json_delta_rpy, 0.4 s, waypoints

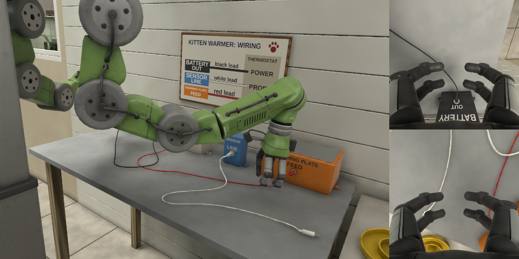R 420 -428 88, -5 9 -99, 83 55 1, 34, tips 18 -25 131, 18 25 131, -18 25 131, -18 -25 131. L 471 360 102, 1 0 -100, 7 100 0, 34, tips 18 25 130, 18 -25 131, -18 -25 131, -18 25 131. Base. Camera -308 -681 466, 78 55 -30, 58 -81 5

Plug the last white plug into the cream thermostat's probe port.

{"right": {"position": {"x": -43.5, "y": -87.0, "z": -18.3}, "rotation": {"roll": 1.6, "pitch": 1.7, "yaw": -20.9}, "thumb": {"thumb_x": 0.0, "thumb_y": 0.8, "thumb_z": 0.3}, "index": {"index_x": 0.0, "index_y": 0.1, "index_z": 0.0}, "middle": {"middle_x": 0.0, "middle_y": 0.5, "middle_z": -0.7}, "ring": {"ring_x": 0.0, "ring_y": -0.3, "ring_z": -0.4}}, "left": {"position": {"x": 0.0, "y": -0.6, "z": 0.4}, "rotation": {"roll": 0.1, "pitch": 0.0, "yaw": 0.0}, "thumb": {"thumb_x": 0.0, "thumb_y": 0.0, "thumb_z": -0.1}, "index": {"index_x": 0.0, "index_y": 0.3, "index_z": 0.5}, "middle": {"middle_x": 0.0, "middle_y": -0.6, "middle_z": 0.3}, "ring": {"ring_x": 0.0, "ring_y": -0.3, "ring_z": -0.1}}}
